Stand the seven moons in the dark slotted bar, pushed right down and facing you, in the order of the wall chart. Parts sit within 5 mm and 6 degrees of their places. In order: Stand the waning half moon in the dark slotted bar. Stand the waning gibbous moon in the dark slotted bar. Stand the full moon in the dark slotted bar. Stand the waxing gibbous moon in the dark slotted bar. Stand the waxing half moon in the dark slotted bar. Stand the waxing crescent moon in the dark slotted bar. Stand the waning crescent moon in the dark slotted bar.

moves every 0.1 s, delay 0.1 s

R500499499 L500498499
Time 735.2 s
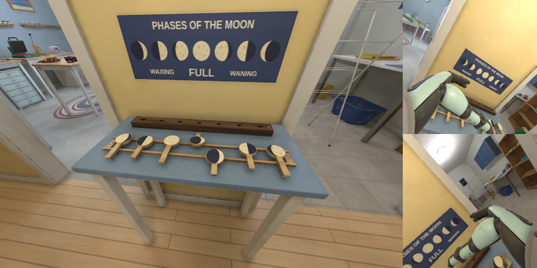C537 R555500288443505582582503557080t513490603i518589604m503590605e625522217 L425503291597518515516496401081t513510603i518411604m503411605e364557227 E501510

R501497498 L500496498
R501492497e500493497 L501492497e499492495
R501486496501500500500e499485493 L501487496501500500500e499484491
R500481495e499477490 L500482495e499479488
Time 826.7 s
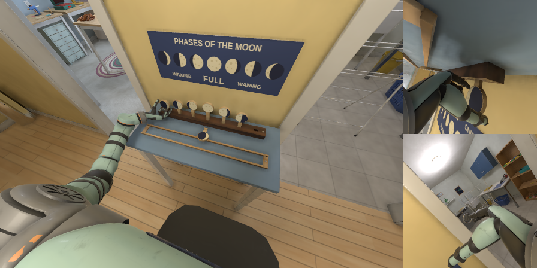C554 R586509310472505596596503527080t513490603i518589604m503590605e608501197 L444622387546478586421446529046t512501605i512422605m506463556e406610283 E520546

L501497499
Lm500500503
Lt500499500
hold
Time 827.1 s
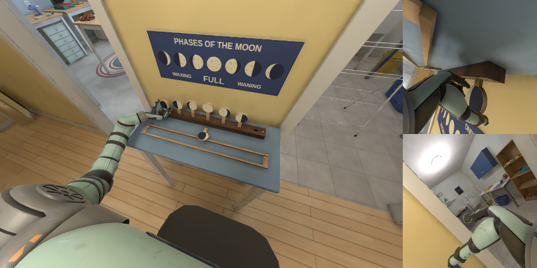C554 R586509310472505596596503527080t513490603i518589604m503590605e608501197 L445621387546478586421447529046t512500605i512421605m506463562e406611283 E520546

hold
L496496487
L492492474499501500500
L488484465496502495500
L487478461491503490500e485502469
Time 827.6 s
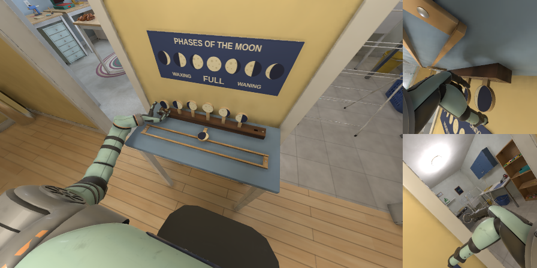C554 R586509310472505596596503528080t513490603i518589604m503590605e608501197 L442619380546479586420448530045t512500605i512421605m506463562e403611277 E520546

L492478468485504485500e489501479
L498481478481506480500
L502483485479507479500
L505484489478507480500
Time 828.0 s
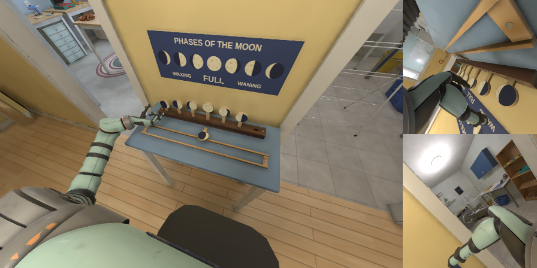C554 R586509310472505596596503528080t513490603i518589604m503590605e608501197 L439611368548489587413478545045t512500605i512421605m506463562e397611268 E520546

L507485490477508480500
L508486491477508481500
L509487492476508483500
L510488494476508484500
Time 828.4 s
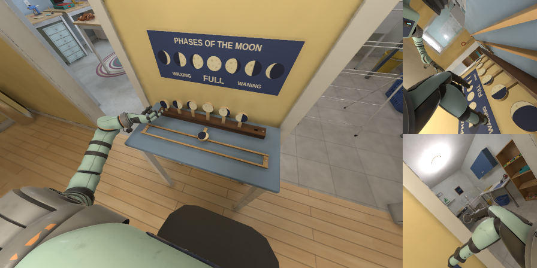C554 R586509310472505596596503527080t513490603i518589604m503590605e608501197 L443606364557506582419521555045t512500605i512421605m506463562e396610269 E520546

L511489495475507484500
L512490495474507485500
L513490495474506486500e506502504
L513491495473505487500e507504502
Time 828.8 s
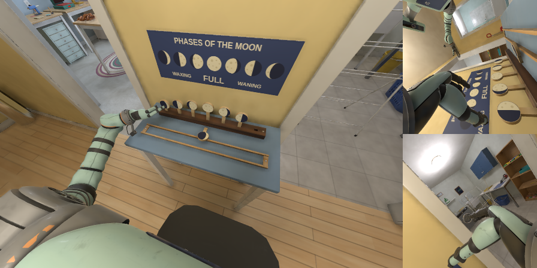C554 R586509310472505596596503527080t513490603i518589604m503590605e608501197 L448602361568522570434559546045t512500605i512421605m506463562e397610271 E520546

L514492494473503488500
L515493494473501488500
L516494494472499487500
L517496493473497487500
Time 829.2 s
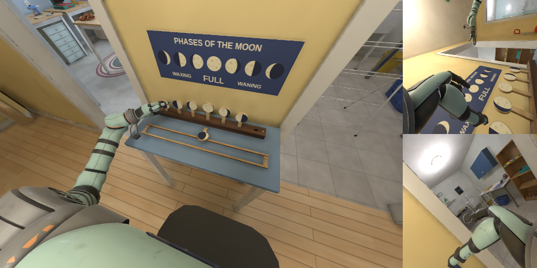C554 R586509310472505596596503527080t513490603i518589604m503590605e608501197 L455600359576535555449584517045t512500605i512421605m506463562e399612271 E520546

L517497493474494486500
L517499492475491484500
L517501492477489483500
L517503492479488483500
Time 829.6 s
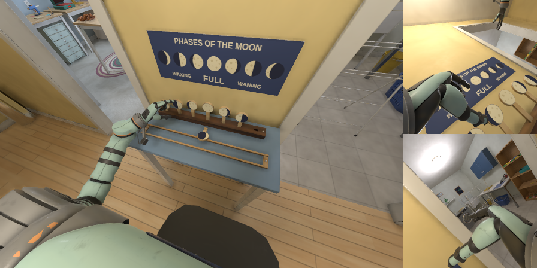C554 R586509310472505596596503527080t513490603i518589604m503590605e608501197 L462600356579539548469592476045t512500605i512421605m506463562e402616263 E520546

L516504492481486482500
L516505492482484481500
L517506491483483481500
L517507492484482481500
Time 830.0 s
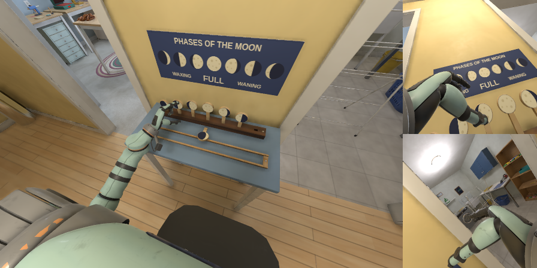C554 R586509310472505596596503527080t513490603i518589604m503590605e608501197 L470602353577532555503584446045t512500605i512421605m506463562e408620253 E520546

L516508492484481482500
L516509492484481483500
L516510493482481484500
L517511493480481486500e536511493
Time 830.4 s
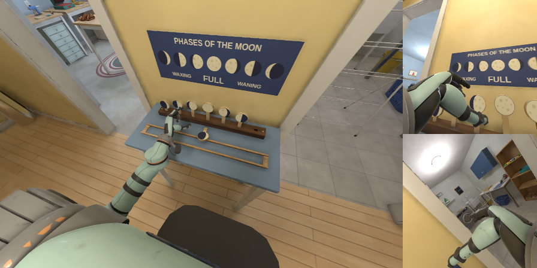C554 R586509310472505596596503527080t513490603i518589604m503590605e608501197 L477606350568527568541562433045t512500605i512421605m506463562e412622247 E520546

L517511492478482489500e534509500
L517511493476484492500e532507509
L516512494473487495500e532506516
L516513495471490499500e534504521
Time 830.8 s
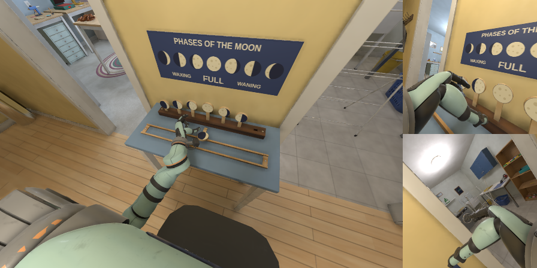C554 R586509310472505596596503527080t513490603i518589604m503590605e607501197 L484612347555542572567529431045t512500605i512421605m506463562e427626247 E520546

L515513496470494503500e534502525
L515513496470498505500e533499527
L513512496474502506500e527497526
L509510497479504506500e519497523
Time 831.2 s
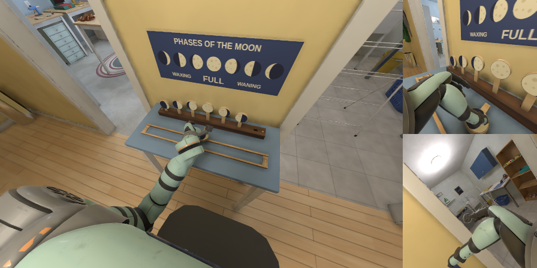C554 R586509310472505596596503527080t513490603i518589604m503590605e607501197 L491620345549572550571501429045t512500605i512421605m506463562e441627257 E520546

L505508498485504505500e510497519
L501507500490503504500e503497515
L499503500495502503500e501498509
L499500499
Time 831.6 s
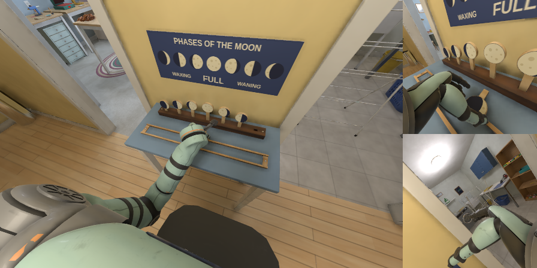C554 R586509310472505596596503527080t513490603i518589604m503590605e607501197 L494624344545583532567492426045t512500605i512421605m506463562e446626265 E520546

hold
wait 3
L498499500
hold
L498499500
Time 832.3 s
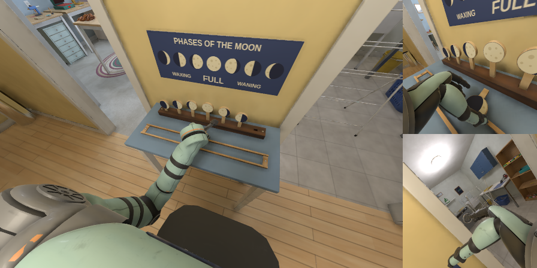C554 R586509310472505596596503527080t513490603i518589604m503590605e607501197 L493624344544584531567492426045t512500605i512421605m506463562e446626266 E520546

hold
hold
hold
L499507500e490499504
L499515500e481499507
